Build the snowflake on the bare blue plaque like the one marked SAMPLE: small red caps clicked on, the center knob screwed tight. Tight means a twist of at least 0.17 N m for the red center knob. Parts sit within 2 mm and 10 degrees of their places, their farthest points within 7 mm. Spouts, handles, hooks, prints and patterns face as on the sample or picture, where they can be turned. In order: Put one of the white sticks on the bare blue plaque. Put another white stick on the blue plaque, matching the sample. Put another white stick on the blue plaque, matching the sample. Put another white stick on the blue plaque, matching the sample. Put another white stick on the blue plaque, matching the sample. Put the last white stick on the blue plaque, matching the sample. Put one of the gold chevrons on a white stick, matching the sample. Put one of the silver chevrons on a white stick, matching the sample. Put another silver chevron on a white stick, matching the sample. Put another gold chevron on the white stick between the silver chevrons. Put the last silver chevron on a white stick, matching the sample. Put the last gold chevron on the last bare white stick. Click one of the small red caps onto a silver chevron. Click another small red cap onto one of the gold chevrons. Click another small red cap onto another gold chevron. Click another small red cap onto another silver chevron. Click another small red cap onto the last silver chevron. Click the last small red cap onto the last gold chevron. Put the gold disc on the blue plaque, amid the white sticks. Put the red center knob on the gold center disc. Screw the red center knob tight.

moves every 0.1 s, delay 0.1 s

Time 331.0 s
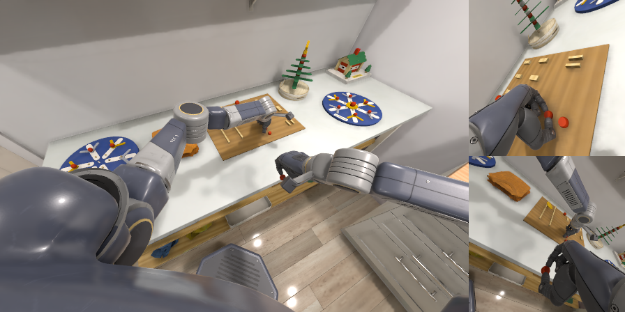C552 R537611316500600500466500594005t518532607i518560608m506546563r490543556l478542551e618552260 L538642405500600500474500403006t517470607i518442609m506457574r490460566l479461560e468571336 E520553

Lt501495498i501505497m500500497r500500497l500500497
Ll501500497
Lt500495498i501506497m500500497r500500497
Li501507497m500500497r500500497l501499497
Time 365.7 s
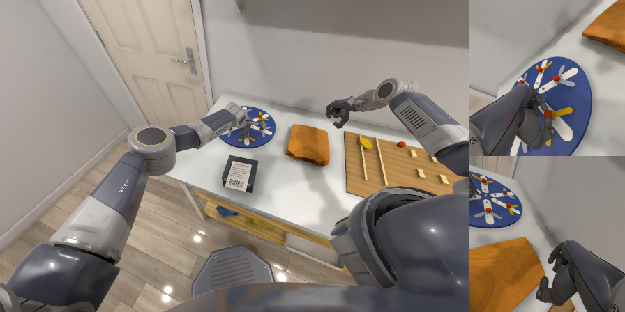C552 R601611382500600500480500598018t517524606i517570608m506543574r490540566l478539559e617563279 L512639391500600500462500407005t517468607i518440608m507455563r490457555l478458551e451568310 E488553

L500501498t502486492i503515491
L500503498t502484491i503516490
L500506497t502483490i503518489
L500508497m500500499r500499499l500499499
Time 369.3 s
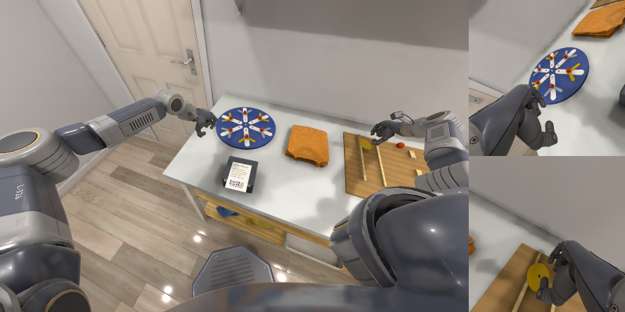C552 R657632378479597508537501593018t517524606i517570608m506543574r490540566l478539559e613573287 L464619376500600500436500423018t517476606i517430608m506456574r490460566l479461560e398561296 E488553

L455487485500509500500e475503479
L458487486500508500500e478502479
L463488487500507500500e483501483
R499498499 L473492490500505500500
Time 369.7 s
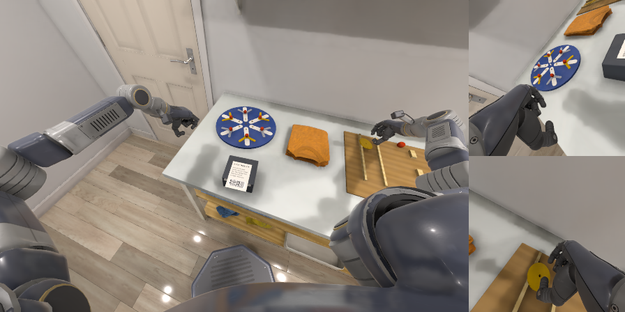C552 R657630378479598507537501593018t517524606i517570608m506543574r490540566l478539559e613572287 L446612371500600500427500431018t517476606i517430608m506456574r490460566l479461560e388560286 E488553

L483495494500503500500
L492497497
L497499498
hold
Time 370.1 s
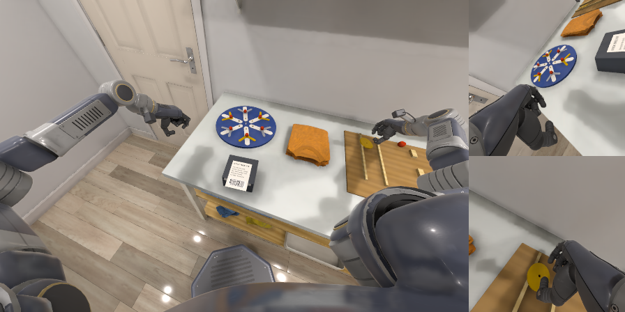C552 R657630378479598507537501593018t517524606i517570608m506543574r490540566l478539559e613572287 L442610369500600500426500433018t517476606i517430608m506456574r490460566l479461560e385560284 E488553

hold
hold
hold
L499500500
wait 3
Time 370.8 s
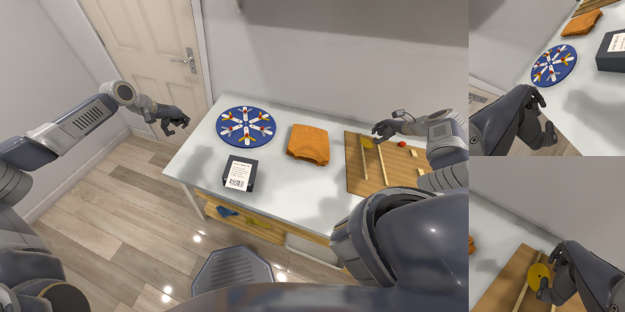C552 R657630378479598507537501593018t517524606i517570608m506543574r490540566l478539559e613572287 L442610369500600500426500433018t517476606i517430608m506456574r490460566l479461560e386560284 E488553

Rt500500501i500501502m500500501
Rt501495508i500508510m499501511
Rt501482516i501522516m498509531
Rt501471515i505530513m499537546
Rt498471507i506521505m501559536
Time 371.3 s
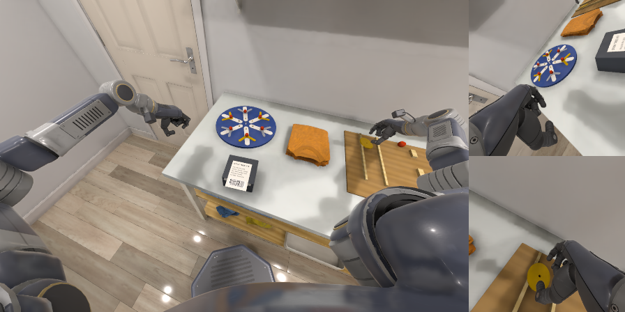C552 R657630378479598507537501593053t518506622i518594625m504555609r490540566l478539559e613572287 L442610369500600500426500433018t517476606i517430608m506456574r490460566l479461560e386560284 E488553

Rt498483501i505508500m502545517
Rt498493499i503505499m502527502
Rt499497499m500511499
hold
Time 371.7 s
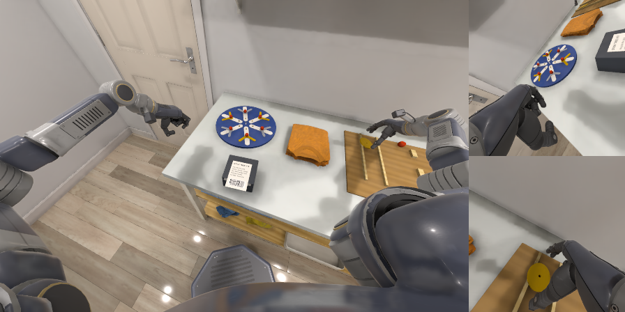C552 R657630378479598507537501593096t516489623i524606624m506604625r490540566l478539559e613572287 L442610369500600500426500433018t517476606i517430608m506456574r490460566l479461560e386560284 E488553

Rm500502500
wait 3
R499500499t499511502i500496501m500496500
R499502499i500488501m500488500
R499505499t500509501i500491501m500488500
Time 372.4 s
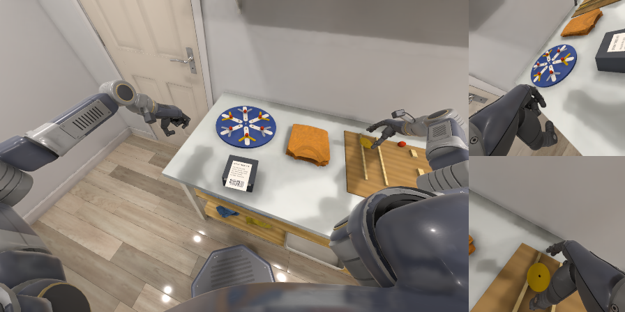C552 R657631378479598507537501593090t515496624i524600626m506601625r490540566l478539559e613573287 L442610369500600500426500433018t517476606i517430608m506456574r490460566l479461560e386560284 E488553

R499507498t500505500m500495500
R499508498t500503500i500499500m500499500
R499508498t500512501i500493501m500494500r500500498l501501499
R499508499t500503500i500499500m500498500r499500500l501500500
